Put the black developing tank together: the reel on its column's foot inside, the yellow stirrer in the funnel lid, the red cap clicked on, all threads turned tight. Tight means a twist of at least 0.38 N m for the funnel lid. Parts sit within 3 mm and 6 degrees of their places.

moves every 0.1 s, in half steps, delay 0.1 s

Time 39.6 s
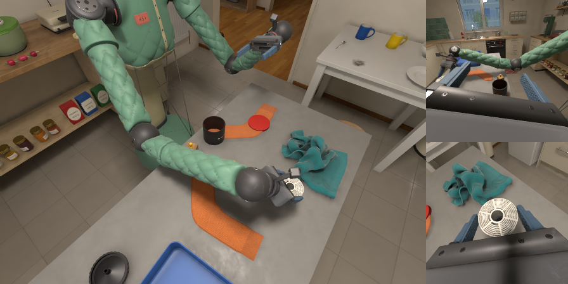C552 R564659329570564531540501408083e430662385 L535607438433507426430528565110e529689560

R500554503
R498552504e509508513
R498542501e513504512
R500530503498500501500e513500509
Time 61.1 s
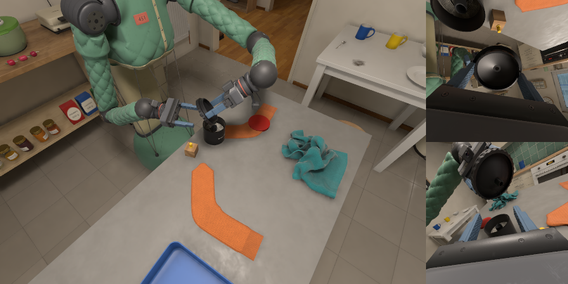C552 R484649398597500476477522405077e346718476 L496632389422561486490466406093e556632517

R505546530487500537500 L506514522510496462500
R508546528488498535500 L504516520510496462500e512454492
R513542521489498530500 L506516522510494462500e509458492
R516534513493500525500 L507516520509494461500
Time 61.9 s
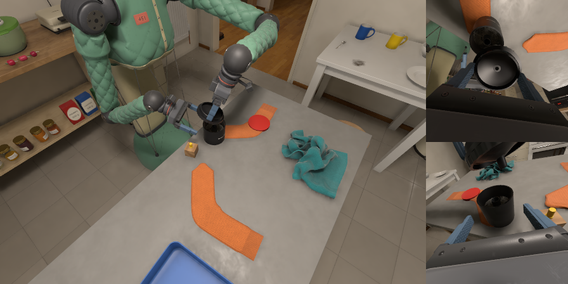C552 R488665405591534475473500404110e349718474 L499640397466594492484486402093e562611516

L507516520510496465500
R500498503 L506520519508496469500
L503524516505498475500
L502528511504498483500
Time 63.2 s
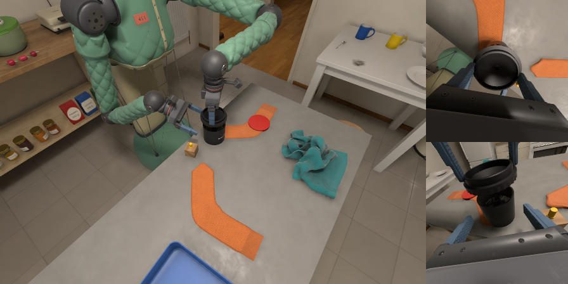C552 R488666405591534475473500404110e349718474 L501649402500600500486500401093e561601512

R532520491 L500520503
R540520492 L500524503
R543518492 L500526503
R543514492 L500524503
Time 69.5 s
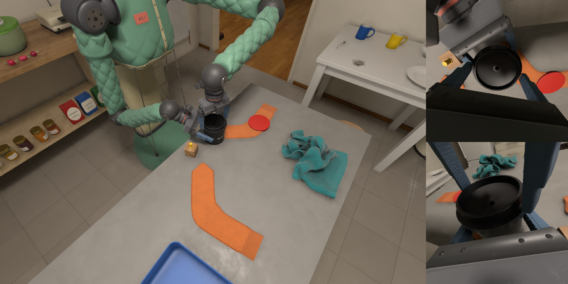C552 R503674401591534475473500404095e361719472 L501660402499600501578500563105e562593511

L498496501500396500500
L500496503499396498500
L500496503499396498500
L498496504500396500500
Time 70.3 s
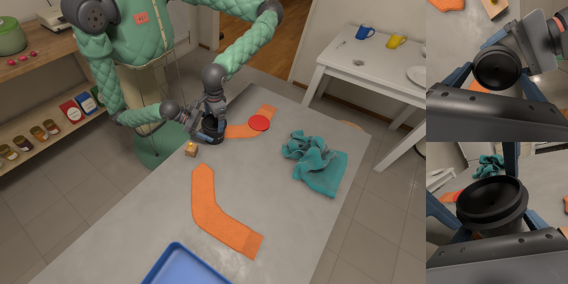C552 R503674401591534475473500404095e361719472 L501660402500600500445500583105e562597512

L500496503500394500500
L500498503500396500500
L500496503499398498500
L500496503499398498500
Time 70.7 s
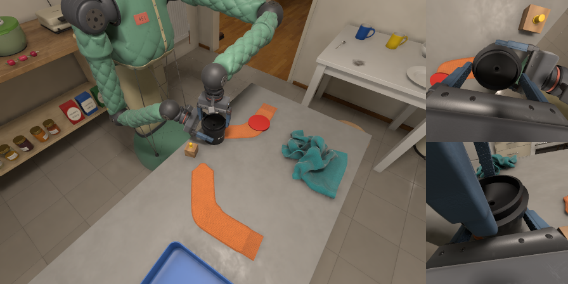C552 R503674401591534475473500404095e361719472 L501660402500600500403500523105e562599512

L500496503500398500500
L498498501500402500500
L498498501500420500500
L500496503500442500500
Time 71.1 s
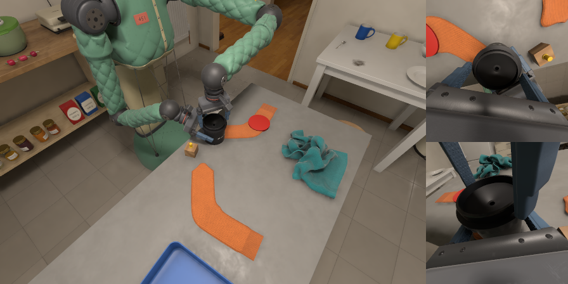C552 R503674401591534475473500404095e361719472 L501660402500600500411500454105e561602512

L501496504500466500500
hold
hold
hold
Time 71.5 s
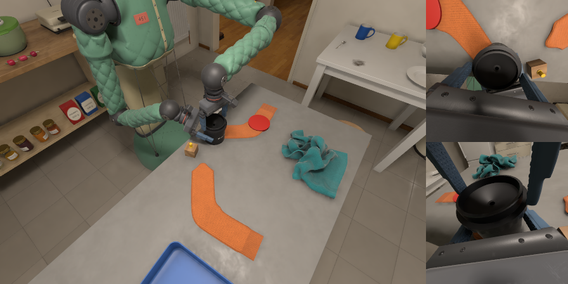C552 R503674401591534475473500404095e361719472 L501660402500600500428500431105e561603512

L498496501500500500460
L498496501500500500460
L500498503500500500460
L500498503
L498498504497500500490
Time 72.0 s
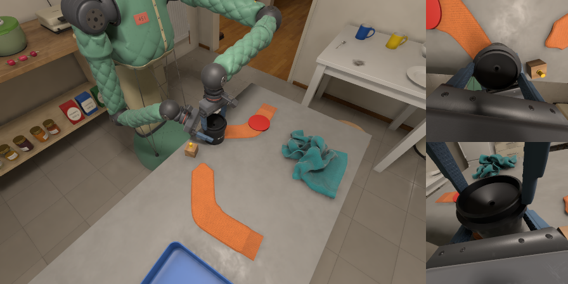C552 R503674401591534475473500404095e361719472 L501660402500600500428501431093e561603512

L497498503497500500490
L498498501500506500490
L498498501500516500500
L500498503500536500500
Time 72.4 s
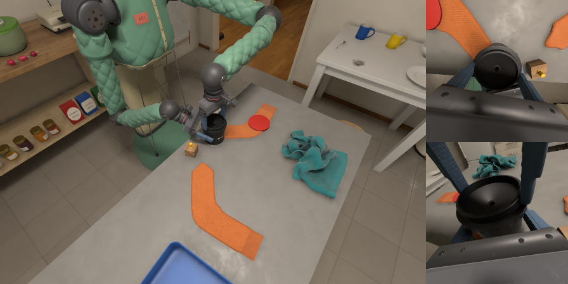C552 R503674401590534475473500404095e361719472 L501660402501600500427500432093e561603512

L498498504498560501500
L498498504498578501500
L498498504500590500500
L498498501500594500500
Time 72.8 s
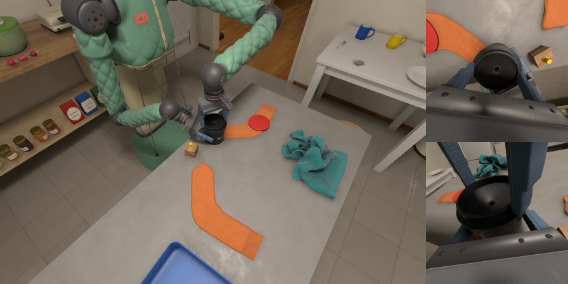C552 R503674401590534475473500404095e361719472 L501660402501600499407500464093e561601512

L498498501501596502500
L500498503501592502500
L500498503500586500500
L498498504500574500500
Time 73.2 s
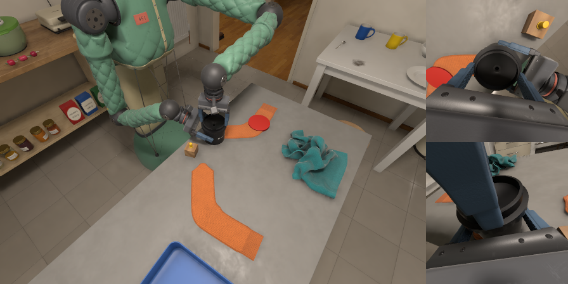C552 R503674401590535475473501404095e361719472 L501660402500600500404500529093e562599512

L498498504501554502500
L500498503501534502500
hold
hold
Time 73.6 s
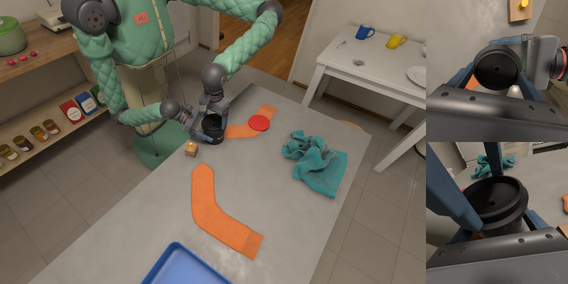C552 R503674401590535473471500404095e362720474 L501660402500600500421500562093e562598512

hold
R500496503497494500515 L498498504500506500513
hold
hold
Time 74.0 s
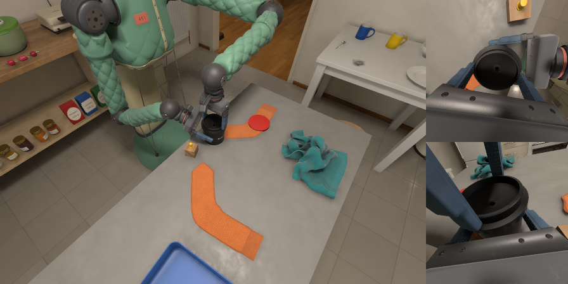C552 R503674401590534472471500404095e362720474 L501660402500600500422501562095e562598512

hold
hold
hold
R495494507 L500490503
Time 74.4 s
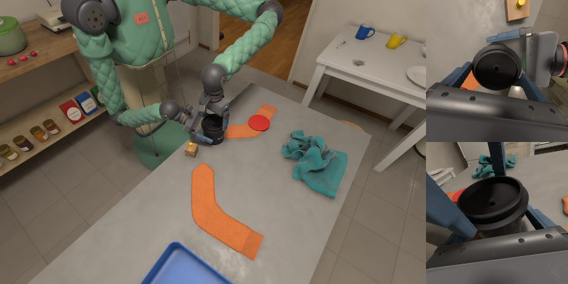C552 R503674401590534474473499404110e361719472 L501660402500600500423500564106e562598512

R488492508 L500482503
R472486511 L503468503498500501500
R456478514 L504454505
R443472517 L515452511494496502500
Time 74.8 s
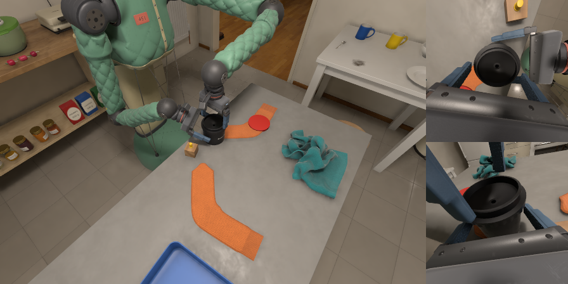C552 R499672402590534474473499404110e359719472 L501656402499600499423500564106e562596512

R435468519 L528464520487490506500
R437466512501500502500 L547486530479486510500
R445462495502500509500 L561504537474484512500
R454458471505502515500 L572514541471482512500
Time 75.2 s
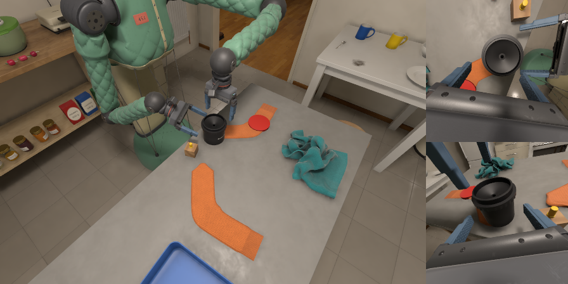C552 R487666405590535475473500404110e350718474 L508651406495599489419503559106e567595521

R461458449507504523500 L572520541469480513500
R462460435509506529500 L571522539469480513500
R461466431509506532500 L571522539471480515500
R464480436509506529500 L569524540469480513504e512550621
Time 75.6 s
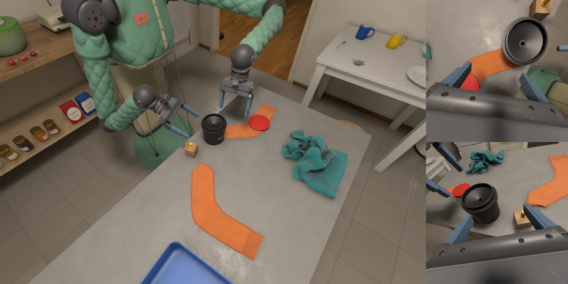C552 R479658394582551474470500405110e353717456 L523656414489594467411506546106e574605546

R470494447508504528500 L569526543469480513500
R480510459507504523460 L569530543469482513500
R489526469504504517460 L571532542469482513500
R497532479504502510460 L571538542471480512500
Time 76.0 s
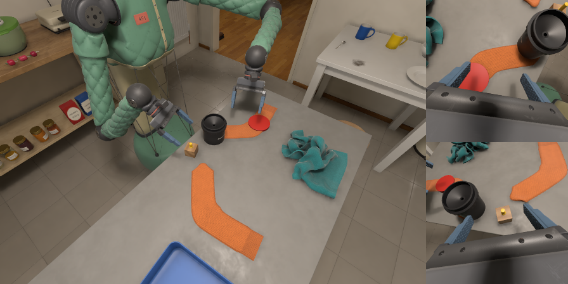C552 R473659383571566476467500406105e356713438 L537662422486583446405505532110e575615570

R502526490501500504460 L564536537474482512500
R505516496500500503462 L553538525475484511500
L543536513479488510500
L530532504487490506500e489526520
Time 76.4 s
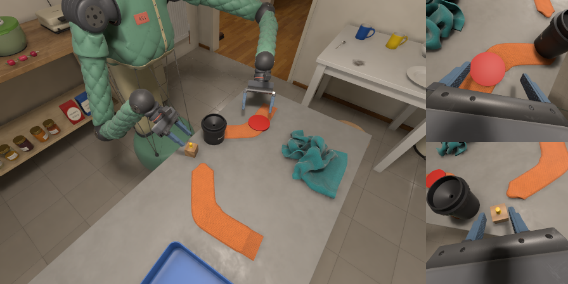C552 R474664381568569476467500406039e355712436 L550670428487571430402502520110e572625590

L520522499490494504500
L506510498
L502504499
hold
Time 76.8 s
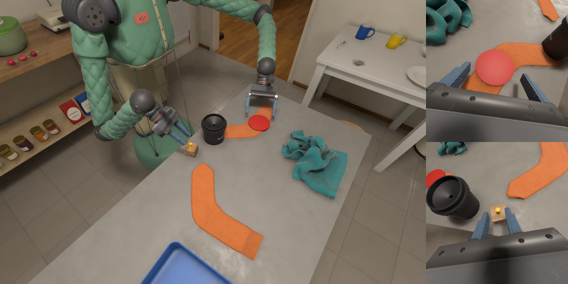C552 R474664381568569476467499406034e355712436 L554674428488566426401500516110e570629595

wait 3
R497498500
R496498498 L496496498
hold
L496496498
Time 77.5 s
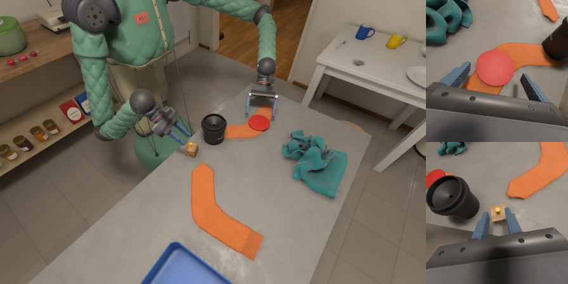C552 R474664381568569476467500406034e355712436 L554674428488566426401500516110e570629594

hold
hold
R500502500
R504504499
R510510496
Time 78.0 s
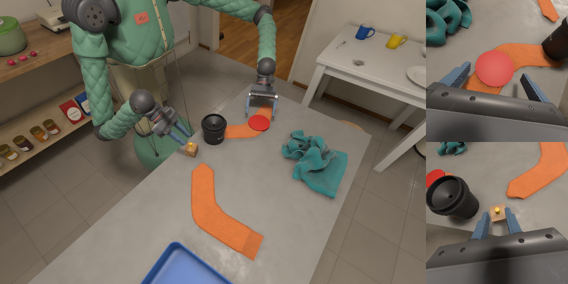C552 R474664381568569476467499406034e355712436 L554674428488566426401500516110e570629594

R515512495
R516516494e517506507
R516516494
R513512497
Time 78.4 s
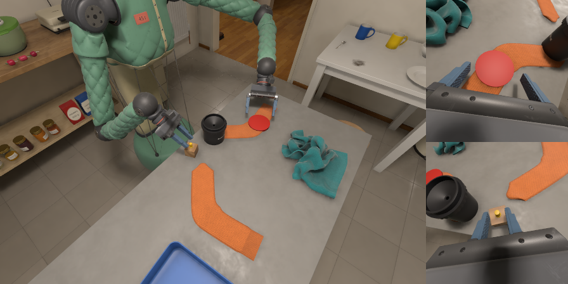C552 R477667380568569476467499406034e356712437 L554674428488566426401500516110e570629594

R506506498
R502502499
hold
hold
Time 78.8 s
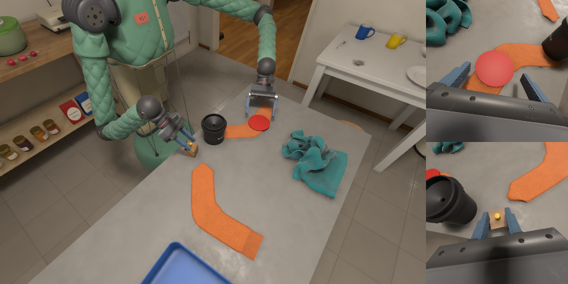C552 R479669379568569476467500406034e357713438 L554674428488566426401500516110e570629594

R498496501499500498466
hold
hold
hold
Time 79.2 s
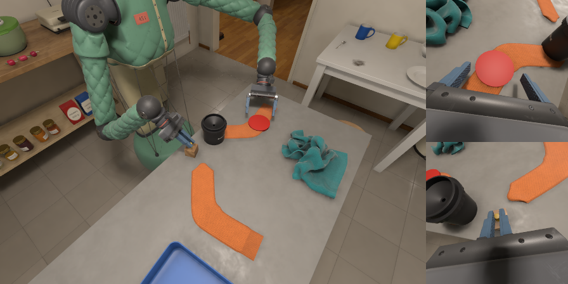C552 R479669379568569475467499406011e357713438 L554674428488566426401500516110e570629594

hold
R497492500
R497482500
R497466500
R498454501
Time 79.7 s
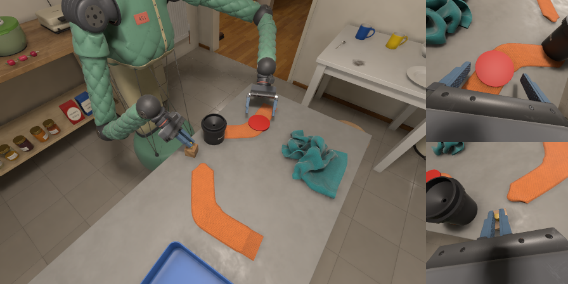C552 R479668379568569475467499406010e357712437 L554674428488566426401500516110e570629594

R498444501
R498440501
R500432503e521472426
R504426507501498502500e499450392
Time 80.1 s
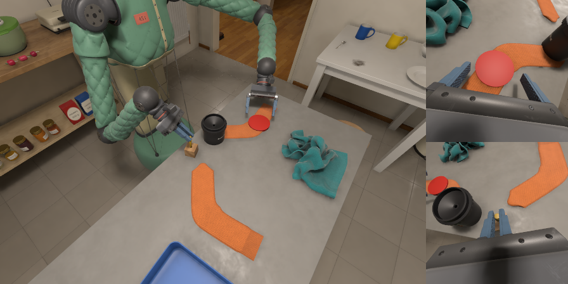C552 R479658379568569475467499406010e362710430 L554674428488566426401500516110e570629594

R516426518500494500500e501442385
R529434533502490499500e510442396
R547450552502486499500e526452417
R559464562502482499500e551468448
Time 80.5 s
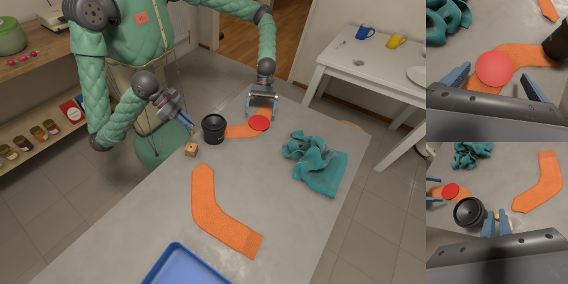C552 R482644382569569478470499405010e363700409 L554674428488566426401500516110e570629594

R565478568500480500500e568488481
R560488567500480500500e570500498
R547490552500484500500
R529496533502490499500
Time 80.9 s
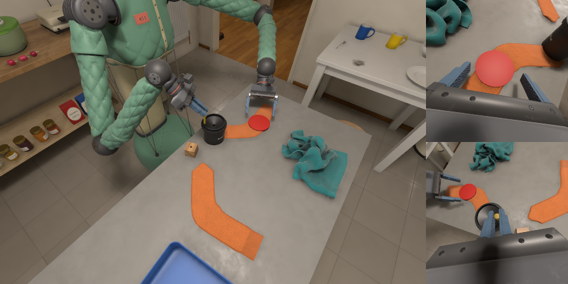C552 R495639395571569486482499402010e374696403 L554674428488566426401500516110e570629594

R512496516
hold
hold
hold
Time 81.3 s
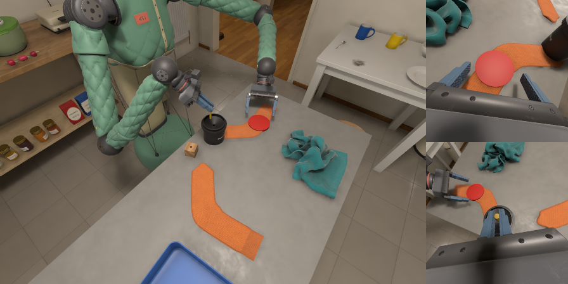C552 R499639400572569490486500401010e378696403 L554674428488566426401500516110e570629594

R504504502
R510510505
R514520507
R513528509
